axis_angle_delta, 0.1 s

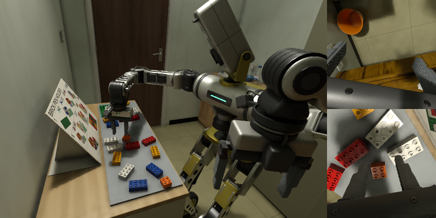R 422 -260 879, 0 0 -100, 76 -65 0, 43. L 400 300 1075, 0 0 -100, -75 66 0, 110. Base. Camera 677 380 1331, -55 -71 -43, -81 59 6

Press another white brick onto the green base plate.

right position: 1.6 5.2 -0.2; rotation: 0.04 -0.04 -1.00 4.6
left position: 0.0 0.0 0.0
